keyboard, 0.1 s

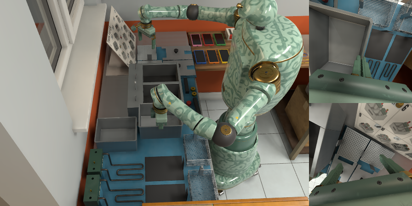R -58 1034 1418, 0 100 0, -68 0 73, 110. L 19 1020 762, 0 100 0, 3 0 -100, 3. Base. Camera 1226, -1 75 66, 100 1 0

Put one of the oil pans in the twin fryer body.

L> d1 r13 w11 x2
